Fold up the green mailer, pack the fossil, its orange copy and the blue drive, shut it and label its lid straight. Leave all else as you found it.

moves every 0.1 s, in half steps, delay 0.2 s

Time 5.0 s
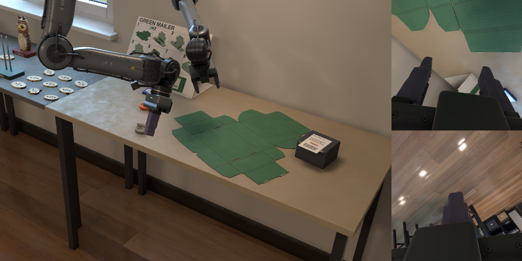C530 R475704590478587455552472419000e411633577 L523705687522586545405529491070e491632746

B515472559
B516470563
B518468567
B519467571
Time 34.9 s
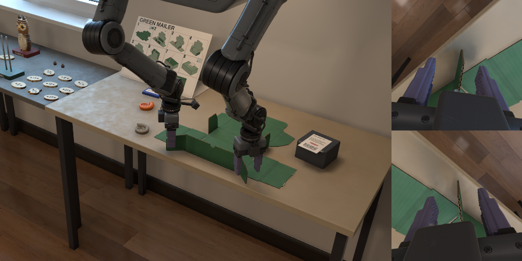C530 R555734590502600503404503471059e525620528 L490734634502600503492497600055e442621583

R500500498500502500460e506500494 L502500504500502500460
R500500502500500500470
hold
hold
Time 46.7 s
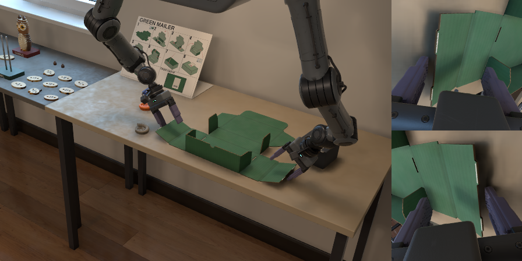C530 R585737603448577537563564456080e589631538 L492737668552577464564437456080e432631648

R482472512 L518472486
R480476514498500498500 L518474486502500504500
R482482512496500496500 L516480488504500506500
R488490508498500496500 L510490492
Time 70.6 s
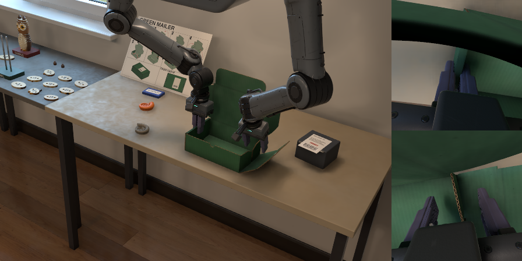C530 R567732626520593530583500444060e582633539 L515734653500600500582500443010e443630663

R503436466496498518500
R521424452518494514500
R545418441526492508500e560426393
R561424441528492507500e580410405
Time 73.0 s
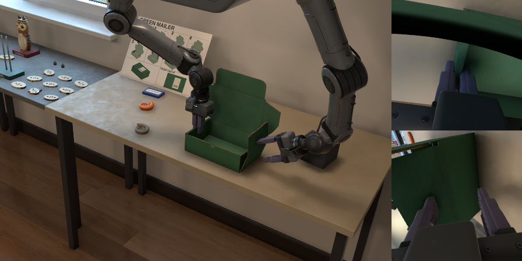C530 R568728615429550550541586471060e604627545 L515734652500600500582500443010e443630663

hold
hold
hold
R476494518496500496500
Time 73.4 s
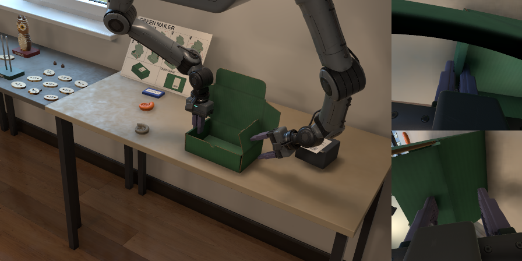C530 R566727617431553549543585470060e603627543 L515734652500600500582500443010e443630663

R455492531492500488500
R461498527484500476500
R480506514475500466500
R490512508467500455500
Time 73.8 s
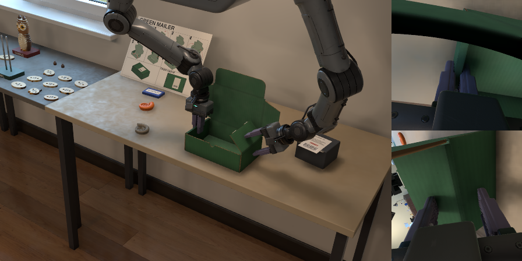C530 R559727621436563545552578464060e600627540 L515734653500600500582500443010e443630663

R490516506465500449500
R492518504463500447500
R494518504463500447500
R496516502467500451500
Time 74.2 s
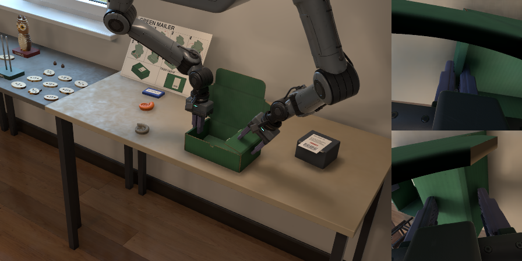C530 R557730623469593522576538447060e596629540 L515734653500600500582501443010e443630663

R498516500471500457500
R500512498477500466500
R502508498482500476500
R502506498490500488500
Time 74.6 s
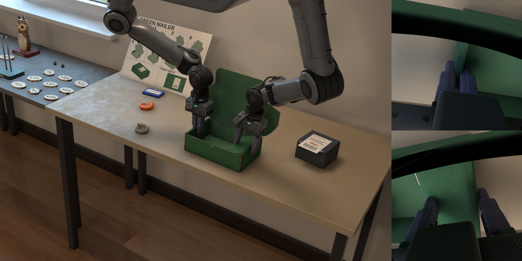C530 R557732623494600504582507443060e590634550 L515734653500600500582501443010e443630663

hold
hold
R512498490500500500460
R522498484500500500460e516494488
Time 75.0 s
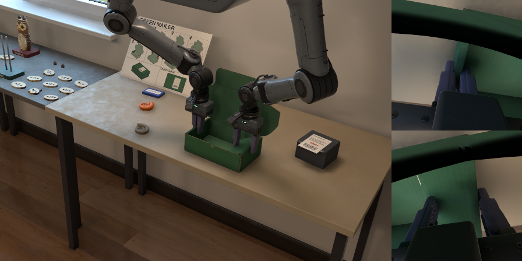C530 R557733623500600500582500443060e588634552 L515734653500600500582501443010e443630663

R524500482500500498460e518494490
R518500486e512494492
R514502488498500498460
R508502492498500500463
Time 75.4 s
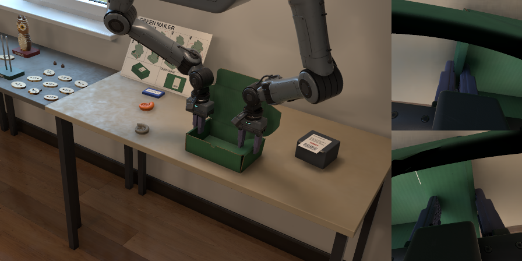C530 R561732620500600501582501443037e592633550 L515734652500600500582500443010e443630663

R504502498
R502504500500500500500
R500506500506500508500
R500508500512500514500
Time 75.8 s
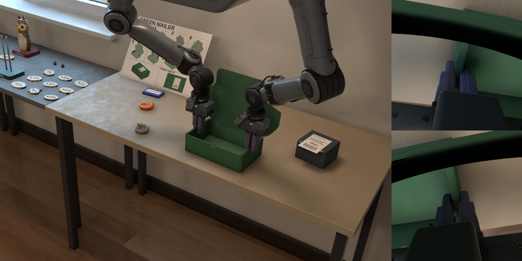C530 R562732620498600501582502443011e592633549 L515734652500600500582500443010e443630663

R500510500508500510500
R498510502500500500500
R498512502490500486500
R498514502480500474500
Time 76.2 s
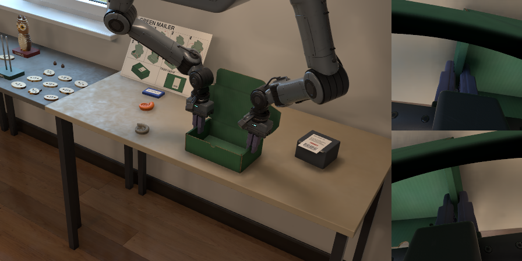C530 R562732619496600503582505443009e593632547 L515734652500600500582500443010e443630663

R498512502486500480500
hold
R498510498502502502500
R498510498506500508500
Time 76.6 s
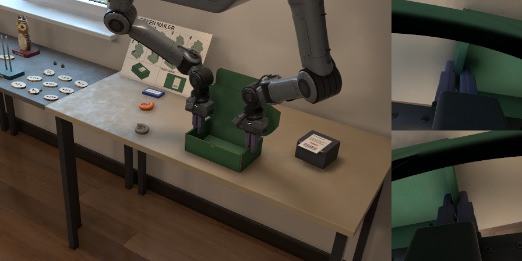C530 R562732620505600497582494443009e590634551 L515734652500600500582500443010e443630663

R498508498504500506500
hold
hold
R498512498500500500509
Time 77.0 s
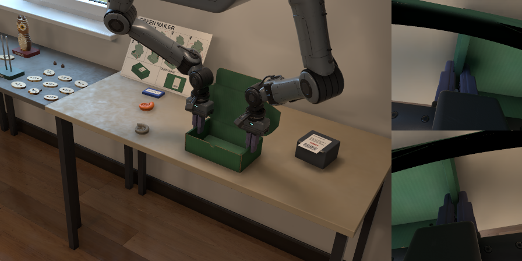C530 R562732620500600500582500443008e591633549 L515734652500600500582500443010e443630663

R498514498
R498518498
R498522498
R498526498
R498524498500500502509
R498522498
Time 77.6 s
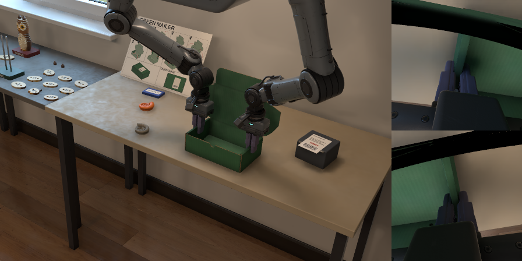C530 R562734620501600500582499443010e591633550 L515734652500600500582500443010e443630663

R498524498
R498524498500502500500
hold
hold
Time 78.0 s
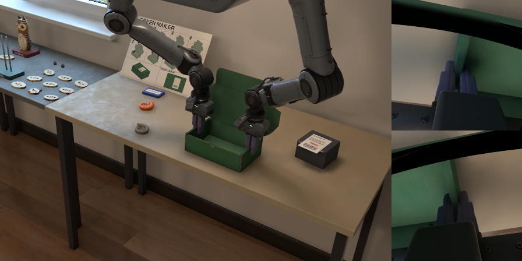C530 R562734620500600500582500443010e591633550 L515734652500600500582500443010e443630663

R498524498
hold
hold
R498518498
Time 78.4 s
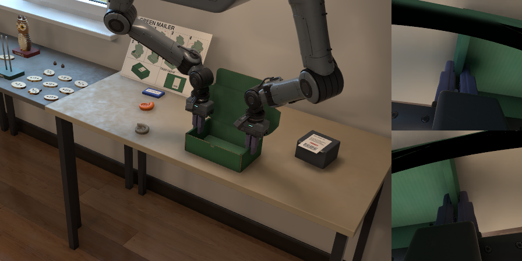C530 R562734620500600500582500443010e591633550 L515734652500600500582500443010e443630663

R498514498
R498508498
R498504498
hold
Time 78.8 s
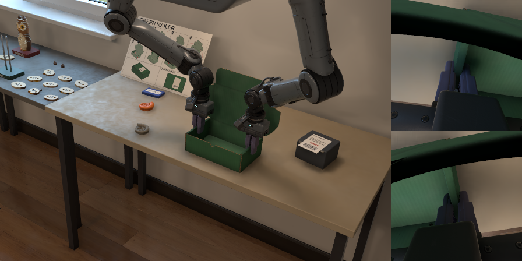C530 R562734620500600500582500443010e591633550 L515734652500600500582500443010e443630663

hold
R498504498500500500510 L500502500500500500510
hold
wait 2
R500498500 L500498498
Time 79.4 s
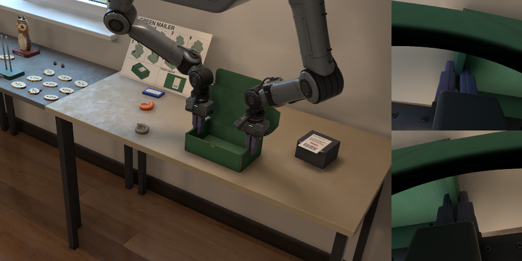C530 R562734620500600500582500443017e591633550 L515734653500600500582500443019e443630663

R500484502 L502484500
R500470502 L500472500
R500462500e502496488 L500464500
R500464500 L500462500
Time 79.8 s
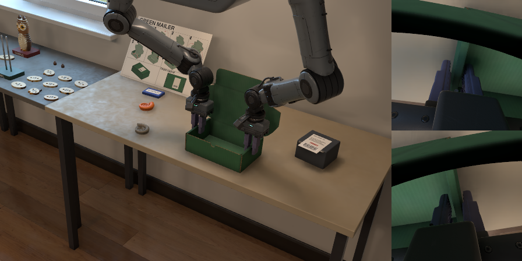C530 R562732620500600500582500443020e591633548 L515732652500600500582500443020e442630663

R502478500 L502476502
R500494500
L500500500
hold
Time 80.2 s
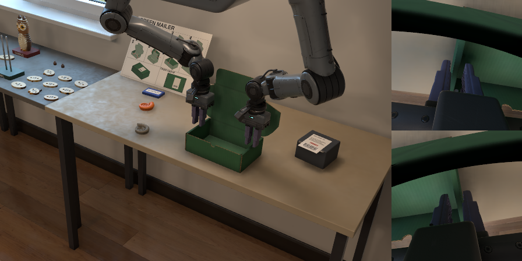C530 R562726620500600500582500443020e591632546 L515726653500600500582500443020e440629662

hold
L500502500
R500500500500500500480 L500502500500500500480
R498498500 L502500498
hold
R498502500
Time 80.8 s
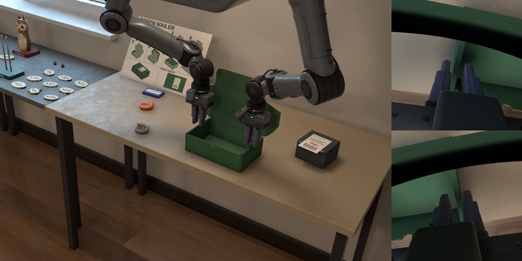C530 R562725620500600500582500443020e591632546 L515726652500600500582500443020e440629662

R500506500 L500504500
R500510502 L500510500
R500512500 L500514500
R500514500 L500514500e508500508
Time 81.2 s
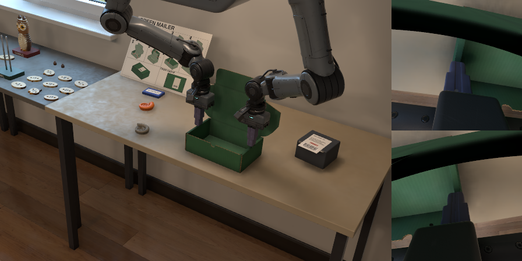C530 R562727620500600500582500443000e591633547 L515727652500600500582500443000e440630662

R502514500 L500512500
R502518500 L498516502
R502520498 L498520502
R502522498
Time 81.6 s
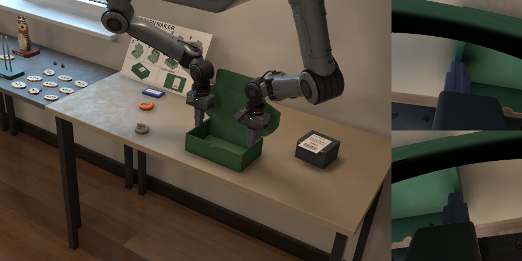C530 R561727620500600500582500443000e591633547 L515727652500600500582500443000e441629663

L498522502
hold
R502518498 L498518502
R502512498 L498510502
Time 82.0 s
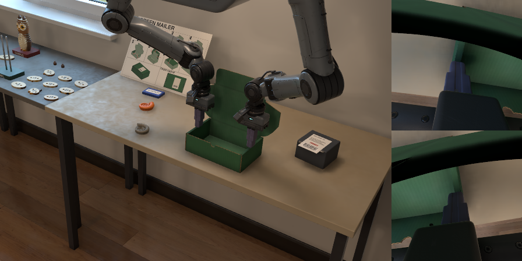C530 R561728620500600500582500443000e591633547 L515728652500600500582500443000e441629663

R502504498 L498502502
R504494498 L498492502
R502490500 L500488502
hold
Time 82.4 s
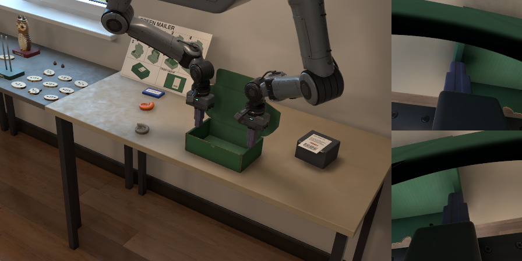C530 R562727620500600500582500443000e591633547 L515727652500600500582500443000e441630663

R500496500
hold
hold
R500472496 L492472504500506500540
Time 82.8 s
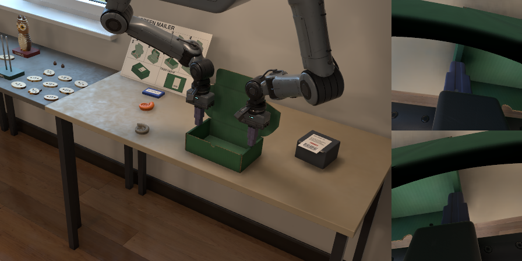C530 R562726620500600500582500443000e591633546 L515726652500600500582500443000e440629663

R508442486498496500500 L480446510500516500540
R531444453496488498500e499488452 L447456529500542500540
R555462421492482494500e521474438 L415478550500566500540
R572478401490478492500e541460433 L401488568500576502540
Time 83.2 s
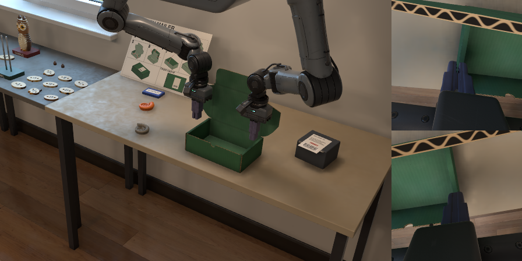C530 R565716615501600499584499446000e589631539 L509718655500600500572500430018e434626666

R576488393490474492500 L401492578500574502540
R582492387490474490500 L416492590498564500540
R578494389488474492500 L430490603498550500527
R576494391488474492500 L444488613500538500500
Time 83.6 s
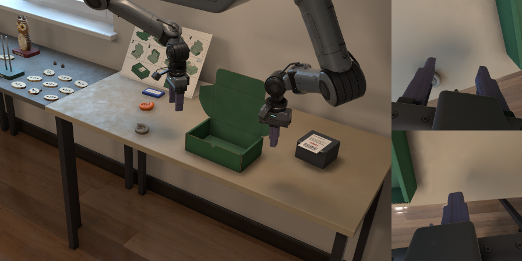C530 R581713592508599493592490463000e602619525 L489715673500600500525500403075e421610680

R576492391490474492500 L454488619500532500500
R574492393490476492500 L458488619500528500500
R570494403492476492500 L458486621500528500500
R555494421494480494500 L456486621500528500500
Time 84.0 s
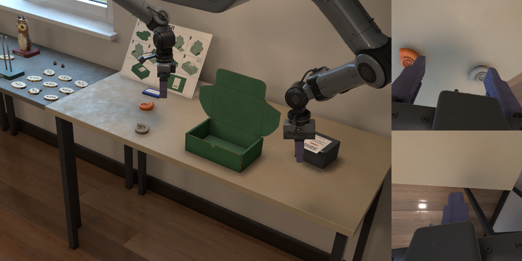C530 R598711568517598487597481483000e618600515 L478713698500600500499500400088e417600686

R543494441494486496500 L456486619500528500500e511474528
R523498468 L458486619502528502500
L456486621502526502500
L458486615500526500500
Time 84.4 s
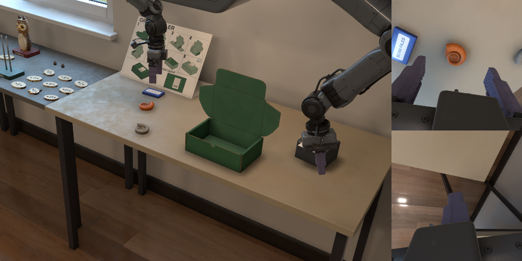C530 R608710555521597486597478494000e625588513 L468710725500600500477500403088e419594692

L462488605500526500500
L468490587502520500500
L477492564502514500500
L487496534500508502500
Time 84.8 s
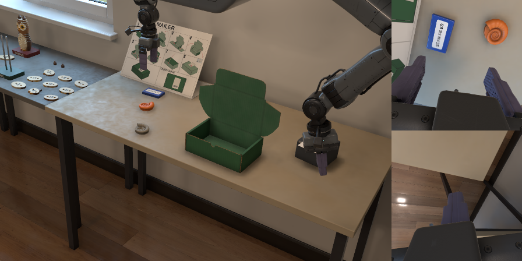C530 R608710555521597486597478494000e625588513 L459707748500600500460500408088e428593698

L496500510
hold
hold
R500502500 L500502500
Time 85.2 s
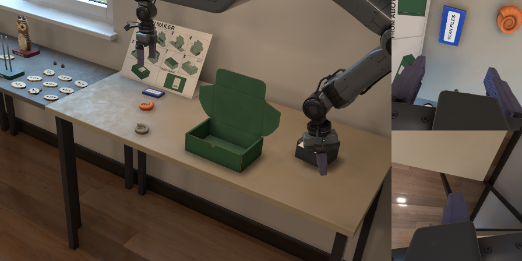C530 R608710555521597485597478494000e624588513 L458706753500600500457500410088e431593700

R500510500e504508504 L500510500e498508500
R500526500e504524504 L500526500e498524500
R500540500e500538500 L500540500e500538500
R498546500e498544500 L502546500e502544500
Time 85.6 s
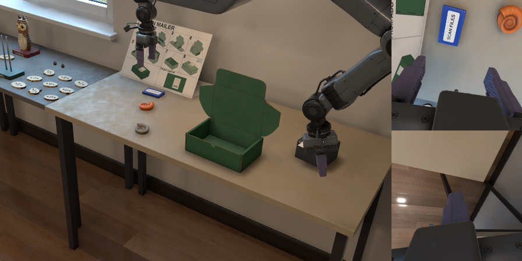C530 R608713555521597486597478494000e625591514 L458709753499600500457500410088e431596700

R500544500e500542500 L500544500e500542500
R502534500e502534500 L500534500e494536500
R500518500e502518500 L500518500e494520500
R500504500
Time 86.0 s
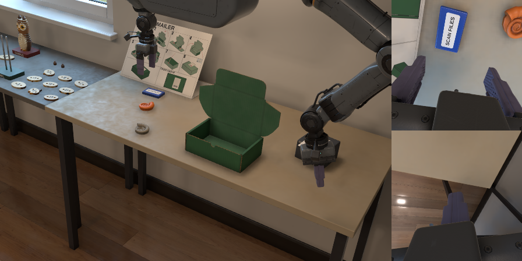C530 R608722555521597486597478494000e625600514 L458719753500600500457500410088e431605700

R500500500
hold
hold
L506516510500502500500
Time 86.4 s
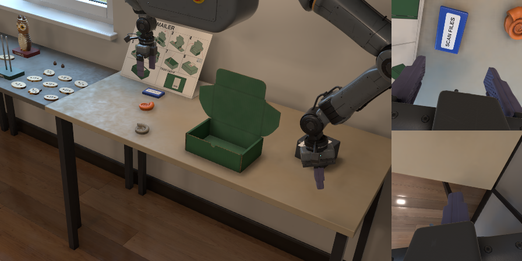C530 R608723555521597485597478494000e625601514 L458719753500600500457500410088e431606700

L514534518500506498500
L518536520500506498500
L512530516500504500500
L506518510
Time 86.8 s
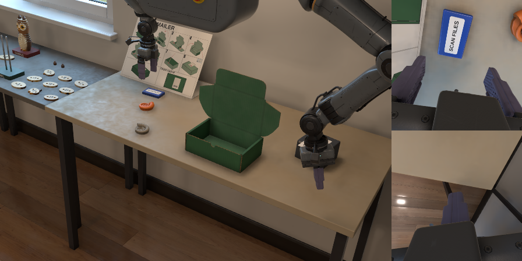C530 R608723555521597485597478494000e625601514 L460725756501600500454500411088e440610701

hold
hold
hold
L514510492
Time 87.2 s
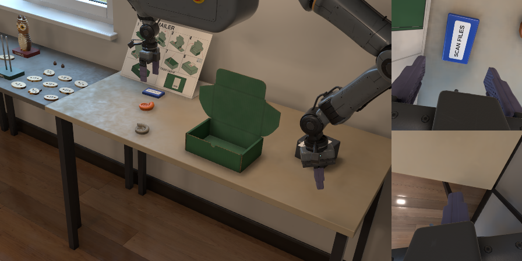C530 R608723555521597485597478494000e625601514 L461727757500600500453500412088e445611701

L526524486500502500500
L526544486
L518558488
L508554488e590532484
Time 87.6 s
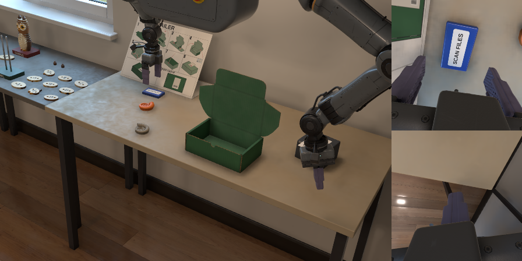C530 R608723555521597485597478494000e625601514 L465732755500600500452500412088e451615700

L502534496e562522483
L496518508502500502500e542520481
L500516510e524522480
L500522504502502500500e508522480
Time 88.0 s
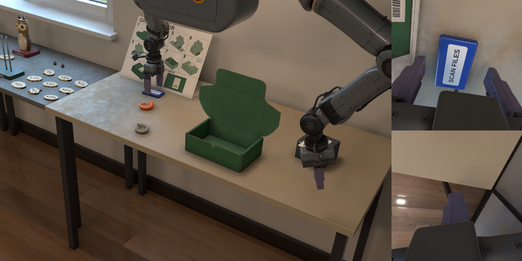C530 R608723555521597485597478494000e625601514 L466740754500600500452500412088e467621696

L498526504
L498524498
L500514492498500500500
L500506498
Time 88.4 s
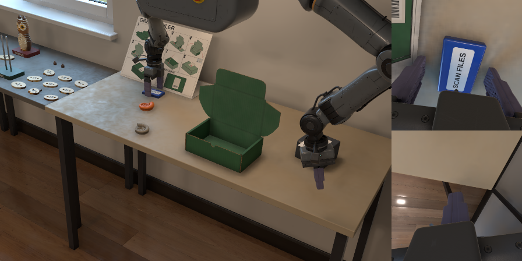C530 R608723555521597485597478494000e625601514 L466745755500600500451500413088e467626692

hold
hold
L500500500500500500460
L498500500500500500460
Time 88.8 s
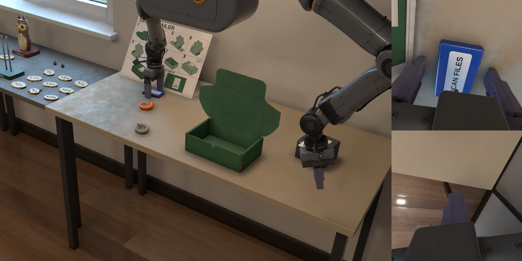C530 R608723555521597485597478494000e625601514 L466746754500600500452500412088e466626691

L498500500500500500460
Le498494506
L500500500500500500460
L500500502500500500460
L500500502500500500490
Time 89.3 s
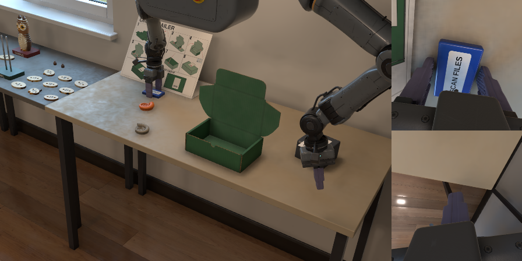C530 R608723555521597485597478494000e625601514 L466746754500600500452500412055e466626692

L500500500500500500490
L500500500500500500490
hold
Le498492508
